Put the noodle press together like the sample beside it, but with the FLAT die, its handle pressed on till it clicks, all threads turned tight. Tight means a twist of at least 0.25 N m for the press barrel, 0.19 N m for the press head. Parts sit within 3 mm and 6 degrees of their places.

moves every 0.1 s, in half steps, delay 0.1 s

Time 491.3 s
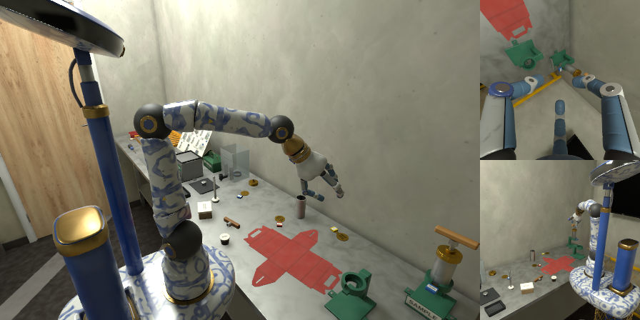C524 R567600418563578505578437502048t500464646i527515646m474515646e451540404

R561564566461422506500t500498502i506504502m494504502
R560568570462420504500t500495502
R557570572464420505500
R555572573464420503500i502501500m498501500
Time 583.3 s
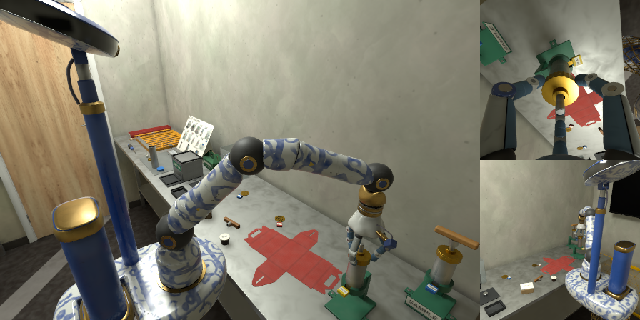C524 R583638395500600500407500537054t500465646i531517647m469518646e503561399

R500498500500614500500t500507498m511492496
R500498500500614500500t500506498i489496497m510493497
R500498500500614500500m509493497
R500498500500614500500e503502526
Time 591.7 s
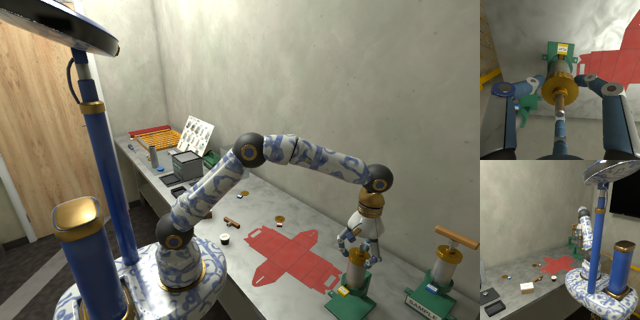C524 R583639395500600501499499600053t500465646i530517646m470518646e505562412

R500498500500610500500t500507498i489495497
R500500500500610500500
R500500500498610499500m510493497
R500498500498610499500t500508498e507512527
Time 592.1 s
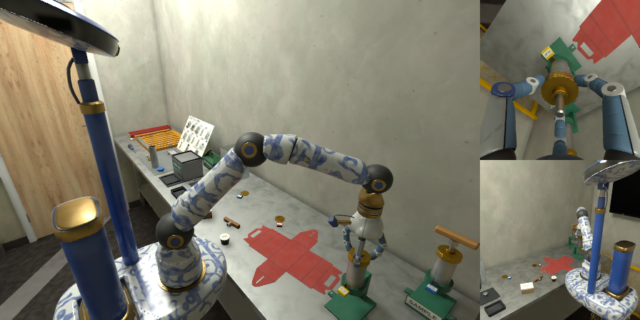C524 R583639395500600501571499571053t500465646i530517646m470518646e506563416

R500498500500610500500
R500498500500610500500
R500498500500610500500
R500498500498610499500
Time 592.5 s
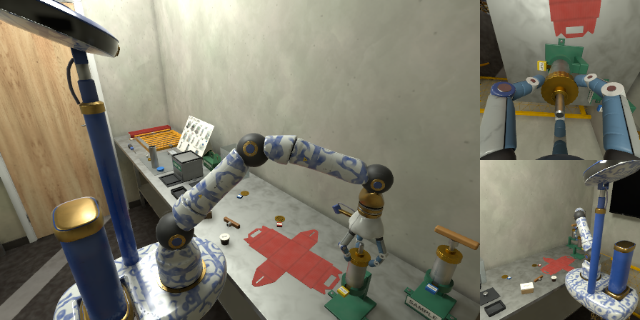C524 R583639395500600501600500509053t500465646i530517646m470517646e507565420

R500498500498610499500
R500498500501610498500e506514524
R498498499501608498500
R498498501500608500500i490496497
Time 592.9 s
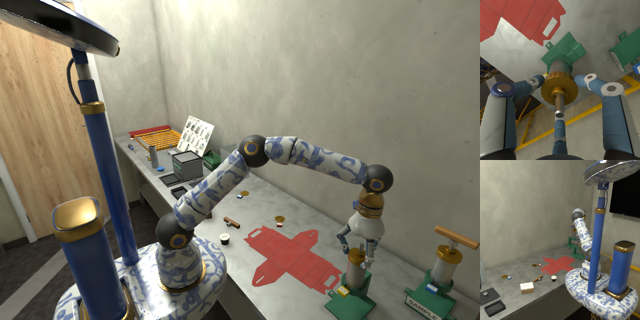C524 R583639395501600501576500435053t500465646i529517646m470517646e508568424

R500498500498610499500
R500498500498610499500
R499498502500610500500t500506498i490496497m509493497
R499498502500610500500i491496497e508520523
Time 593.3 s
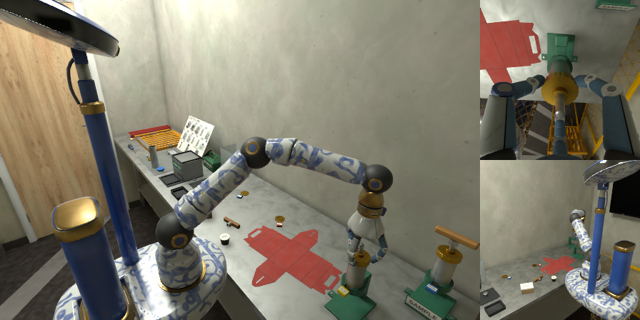C524 R583639395500600501498501400053t500465646i529518646m470518646e510572429

R498498501498610499500m508494497
R498498501498610499500m509493497
R499498502501610498500t500507499i489495497m510492497
R499498502500610500500t500508498i488494496m511492496
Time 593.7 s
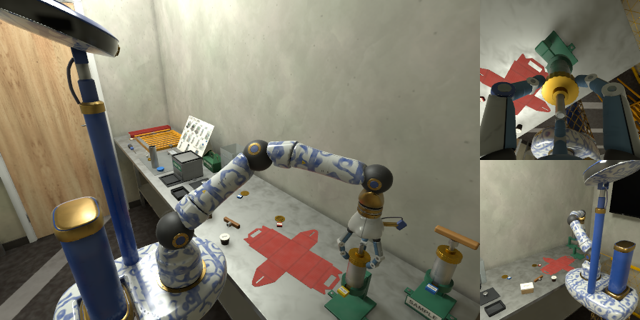C524 R583639395500600500434500425054t500465646i530518646m470518646e511575432

R499498502500610500500i487494496e510524517
R499498502498610499500t500507498i488495496m510492496
R499498502498610499500i488497497m508491497
R499498502500610500500t500506499i487500497m506489497
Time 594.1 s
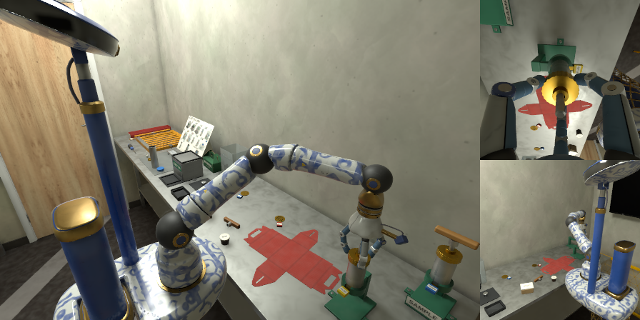C524 R583639395500600500400500494053t500466646i532514646m472521646e513579435

R500498500500604500500i486502497m504488498e513532514
R498500501500568500500t500505499i484503497
R499502502500528500500t500506498i487501497
Ri488500497m505493498
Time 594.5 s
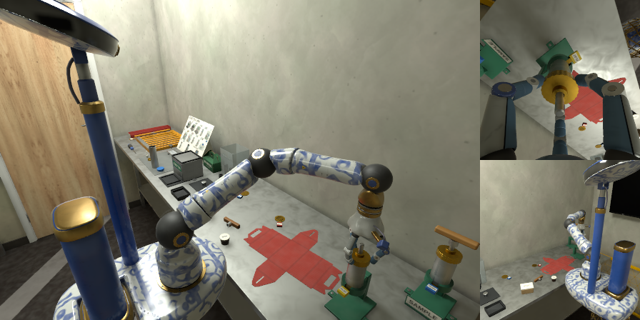C524 R583639395500600500413500550053t500464646i531517646m471517646e515584438

hold
Rt500505499i491499498m503495499
Rt500502500i497500500m501498500
Rt500499500i501500500m499500500
Rt500499500i501501500m499501500
Rt500498500i501501500m498501500
Rt500498500i501502500m498501500
Rt500496500i503502500m497502500
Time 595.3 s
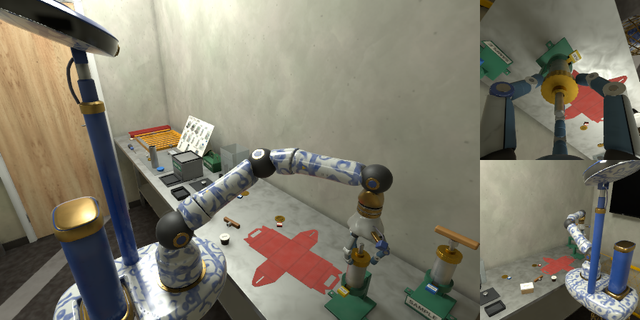C524 R583639395500600501414500551058t500462646i533518647m469518646e515584438

Rt500498500m496502500
Rm496502500
Ri501501500
hold
hold
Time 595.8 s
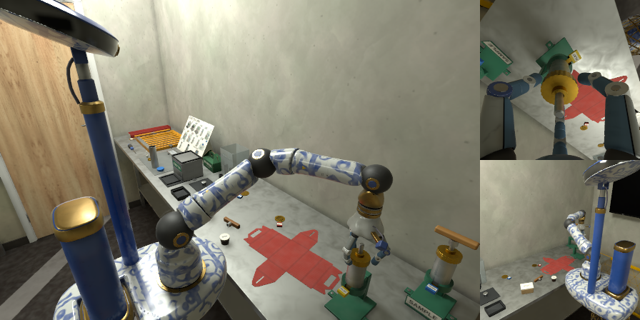C524 R583639395500600501414500551065t500459646i535520647m465520646e515584438

R500478500t500498500i502501500m498501500e502506501
R500454500e505508497
R500430500e509508488
R499420504500498500500t500503500i497499500m502499500e513508483
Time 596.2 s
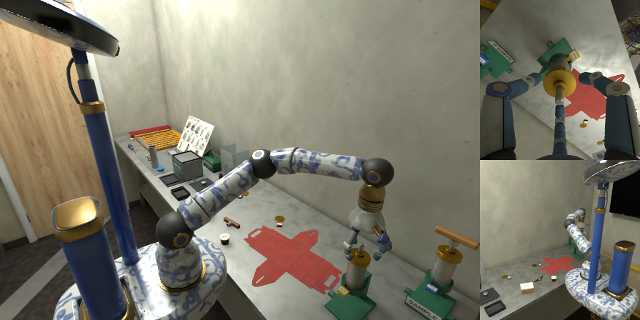C524 R583633395500600500414500551068t500458646i537521646m463521646e516585438

R493422519500490500500t500505500i496498500m504498500e503496490
R485434539500480500500i496498500e488480507
R469456568500462500500t500504500i496498500m504498500e467476543
R457480588500444500500t500503499i495498499m504498499e442468569
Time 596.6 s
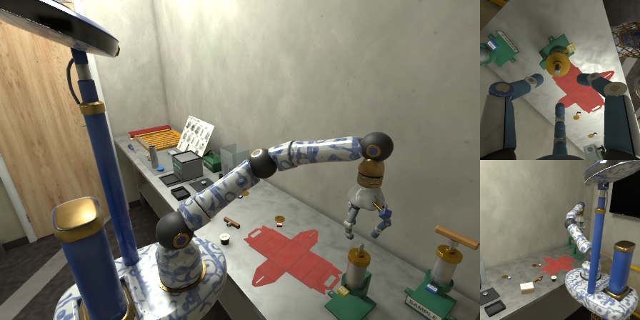C524 R580617403501600500407501537059t500463646i533519647m467519646e513583440

R446502599501432502500t500501500i498499500m501499500e425462577
R440516598501424502500t500503500i496498500m503498500e419470577
R439528595499422502500t500507499i492495498m509495498
R437534595499422502500t500499500i501500500m500500501
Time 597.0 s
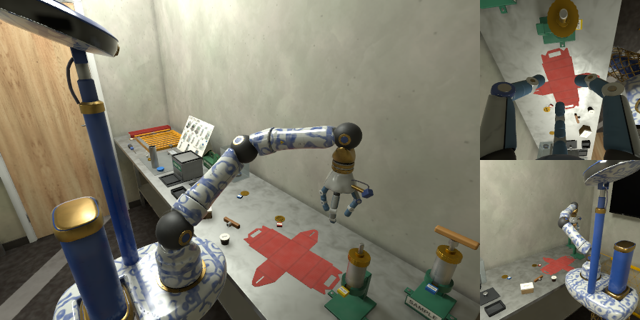C524 R568620423501600500401501485049t500467646i528516646m472516646e496577457

R436538590499422502500t500497501
R435540586499422502500t500496501
R434544583499422502500m498501500e412492542
R432546583499422502500e413494536
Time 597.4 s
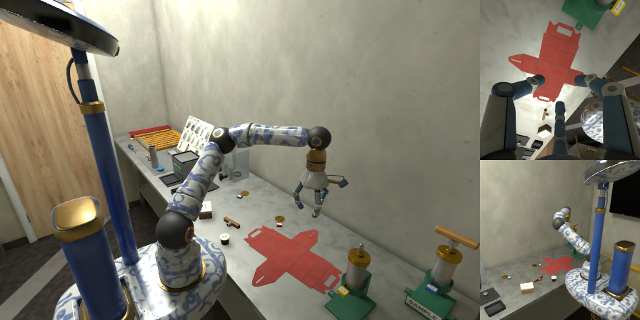C524 R554629442500600500425500434055t500464647i531517646m469518647e477574467

R430548580500422500500e413492528
R430548580502422501500e416490518
R431550578499422502500
R429552576499422502500
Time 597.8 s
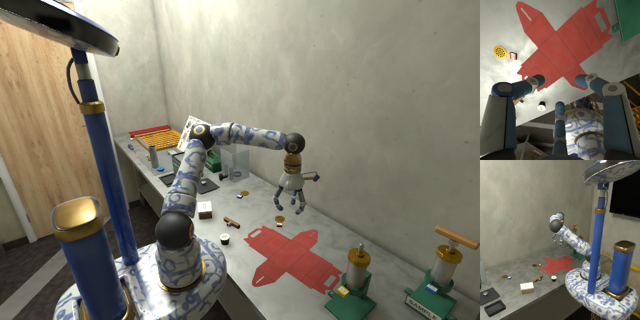C524 R541638456501600500465501406055t500464647i531517646m469518646e463572471

R427552575499422502500
R426550573501422502500
R424552573502422501500e435494495
R425552571500422500500
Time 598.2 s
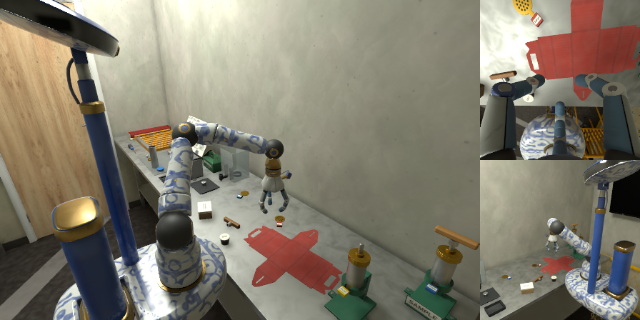C524 R526649472500600500521500402055t500464647i531517646m469518646e448570471

R421554570500422500500
R421554568499422502500
R420552565501422502500e457498490
R418552565501422502500
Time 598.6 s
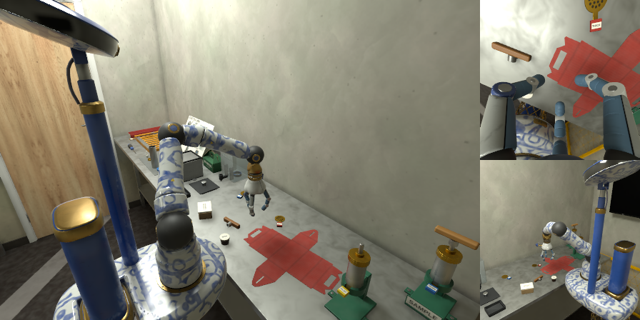C524 R507662488500600500576500435055t500464647i531517646m469518646e434570469

R415550562500428500500
R414548557500436500500
R421544547502456501500
R434540536501474502500e468514502
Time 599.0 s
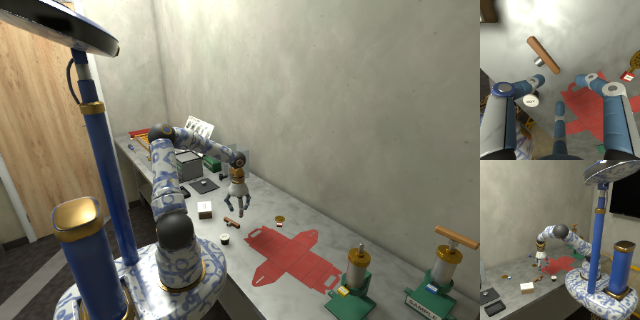C524 R491671499501600499596499472055t500464647i531517646m469518646e428570468

R459538520
R481534509502496501500
R495520503
hold
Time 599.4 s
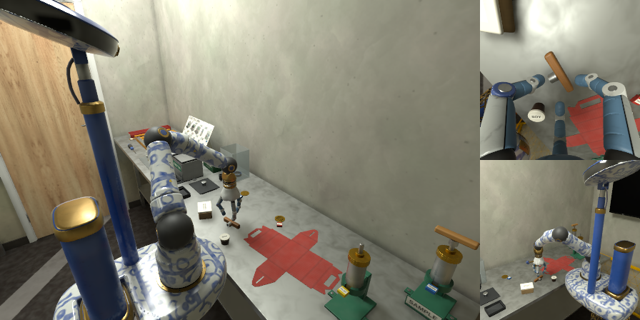C524 R484679503500600500598500479055t500464647i531517646m469518646e423573469

R500500500
hold
R501502498t500503500i498499500m502499500
R498516499t500505500i496498500m504498500
R495534503t500505500
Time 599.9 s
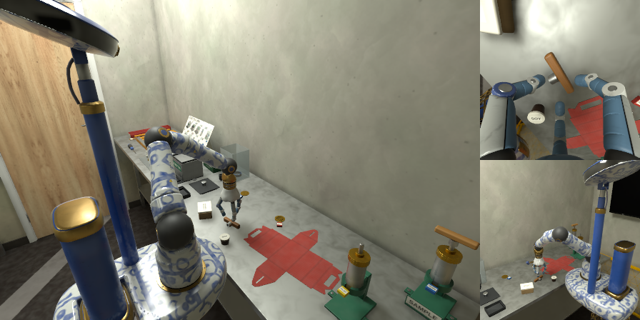C524 R484680503500600501598500479053t500466647i530517646m470517646e423573470

R497540503t500504500i496498500m504498500
R497540503t500506498i493496498m508496498
R498536499t500501500i499500500m501499500
R500530500500500500500i500500501e502522515
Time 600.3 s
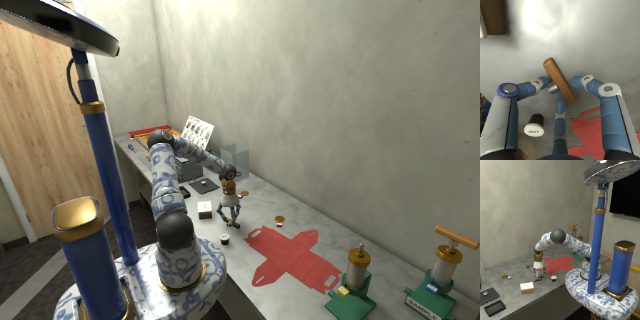C524 R483688503500600500598500479039t500472646i524514645m476514646e424577473

R500518500m498501501
hold
hold
Rt500503500i497498500m502499500
Rt500508500i493496500m507496500
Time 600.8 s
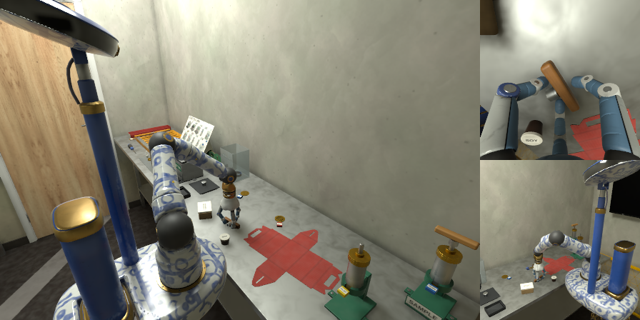C524 R483691503500600500598500479042t500471647i525515647m475515647e425580475

Rt500512500i489494500m510494500
Rt500512500i489494500m510494500
Rt500503499i496498498m503498499
Rt500510494i485491490m514492491
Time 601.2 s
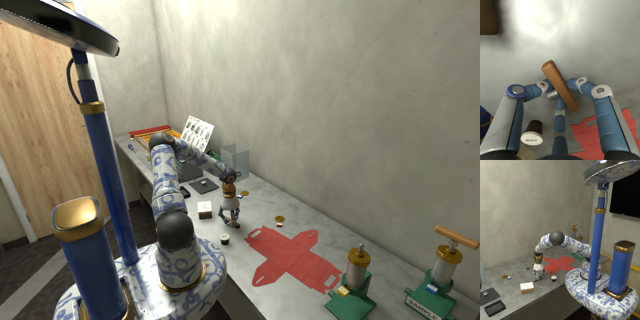C524 R483691503500600500598500479025t500481647i518511648m481511647e425580475

Rt500520488i474484481m526485482
Rt500525485i469482477m531483477
Rt500524486i470483478m530484479
hold
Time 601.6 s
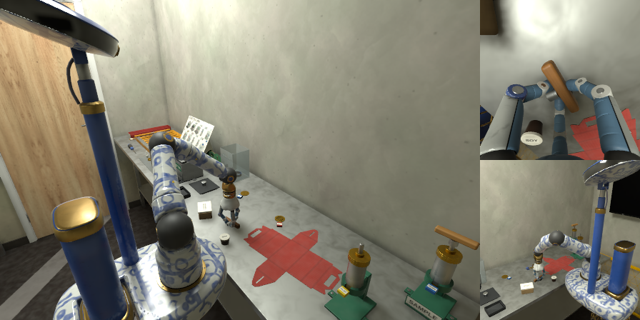C524 R483691503500600500598500479021t500482646i516509646m483509645e425580475

Rt500522487
hold
hold
R500478500
R502452499502500501500
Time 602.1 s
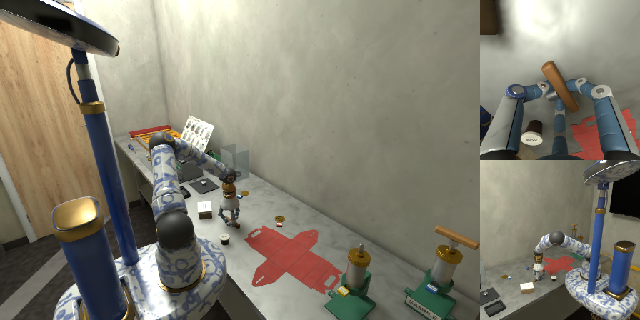C524 R483690504500600500598500479021t500482645i516510646m483509645e424579474

R512426493508500500500
R529412485516502500500e511436453
R547406473529502500500
R560408463540502497500
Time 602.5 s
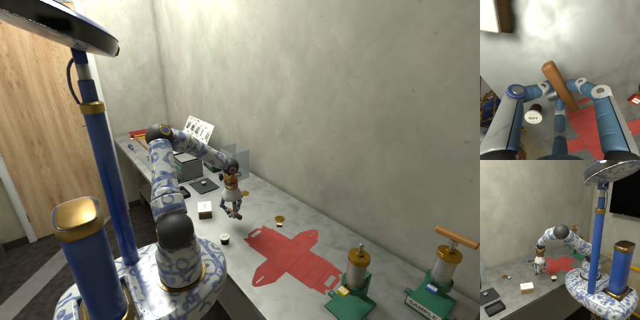C524 R487675502500600509598502479021t500482645i516510646m483509645e425570468

R571416451545504494500
R578424443543504493500e572418397
R581432439537506494500e570438403
R582438435533506493500e564454410
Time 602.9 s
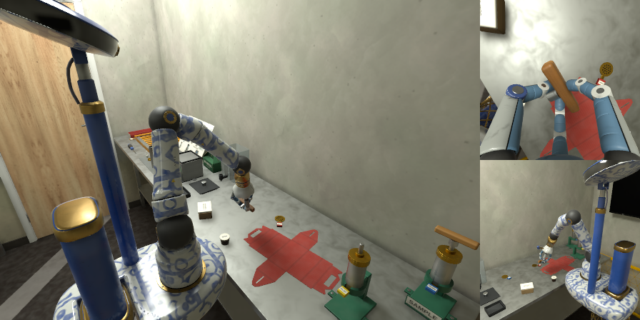C524 R504656491505590542597505477021t500482645i516510646m483510645e442548443

R581440433527504493500
R580444429522504496500
R580446427520504495500
R581448425519506493500e534494466
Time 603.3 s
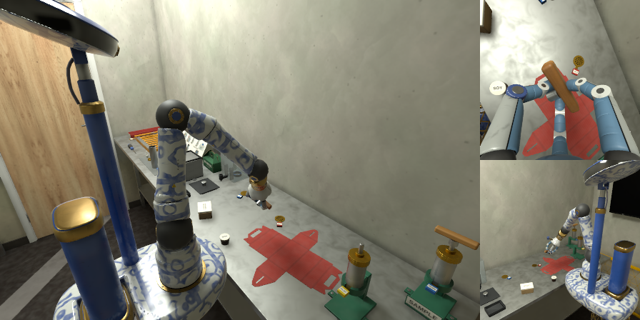C524 R519645478509582556597506475021t500482645i516510646m483509645e451543430

R577450424522508487500e528494466
R575454423526510480500e527496468
R574456419528512473500e527498476
R573458416527512470500
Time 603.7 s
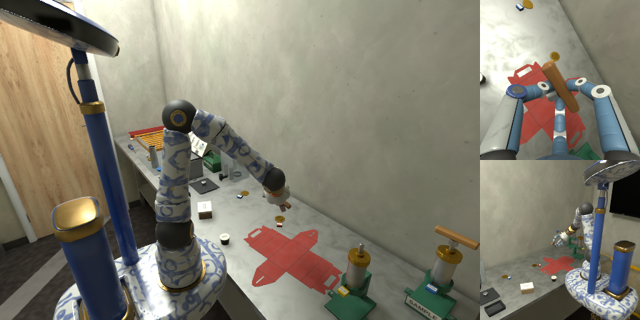C524 R538633460524567570595498469021t500482645i516510646m483509645e459541422

R571460416524514467500
R571462414522516467500
R570462411520516464500e561520521
R568464411519518462500e571526522
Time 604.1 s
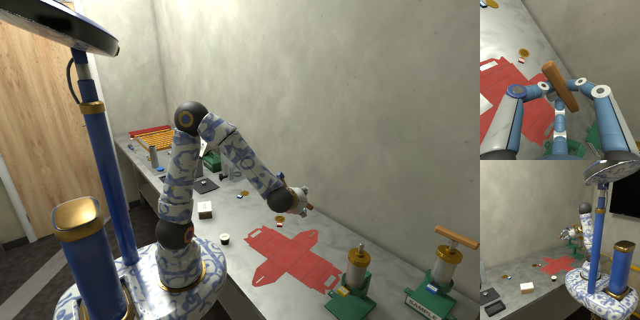C524 R554624442546546576589482457021t500482645i516510646m483510645e469544424

R566468410515520459500e576528510
R565470406514522458500e579530499
R564472403512524458500e581536491
R562476403509524459500e581540485
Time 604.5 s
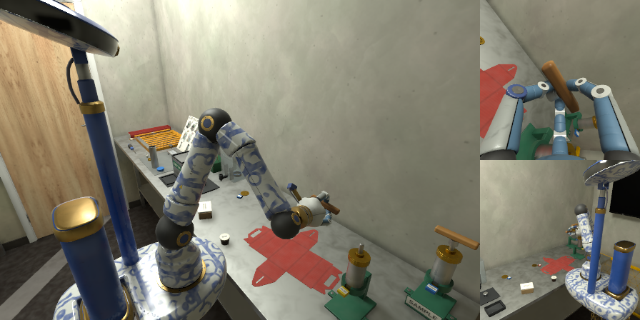C524 R568616422567521571573463442021t500482645i516510646m483510645e485550424

R558480402507524460500e579542478
R552486400505522466500i471482478m530485479e576544471
R543494410502516476500
R533504424502510484500e549532457
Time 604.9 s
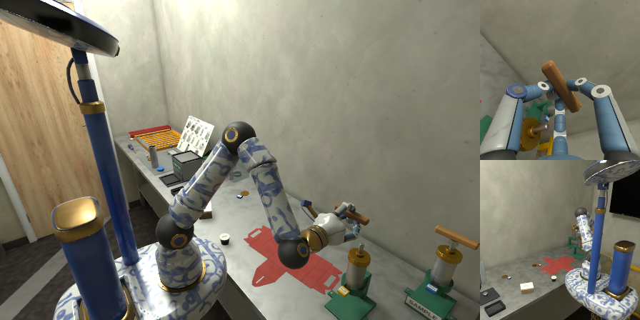C524 R578613404579503561554450432021t500482645i516510646m483510645e497557421

R520516450500506492500e529520456
R508524471e514510462
R500518492500502500500e506504479
R500508500
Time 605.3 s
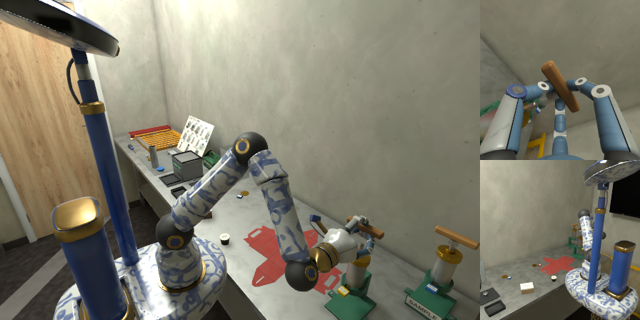C524 R582616394581499559549447431021t500482645i516510646m484510645e505562412

R499502502
hold
hold
R500508500
R501518498502502501500
